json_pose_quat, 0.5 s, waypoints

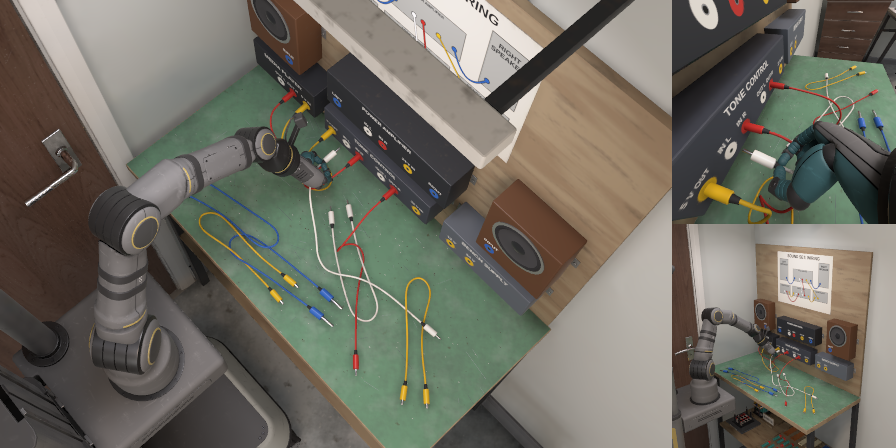R 574 57 115, 63 28 -73, -7 -91 -41, 0, tips 14 29 91, 16 42 92, 5 39 52. Base. Camera 86 -510 1593, 26 28 -92, 73 -68 0
{"arm": {"position": [0.574, 0.057, 0.115], "rotation": [0.185, -0.924, 0.100, -0.320], "gripper": 0.000, "thumb": [0.014, 0.029, 0.091], "index": [0.016, 0.042, 0.092], "middle": [0.005, 0.039, 0.052]}, "base": [0.000, 0.000, 0.000]}

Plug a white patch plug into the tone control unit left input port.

{"arm": {"position": [0.577, 0.057, 0.114], "rotation": [0.186, -0.923, 0.099, -0.322], "thumb": [0.016, 0.039, 0.086], "index": [0.018, 0.032, 0.085]}}
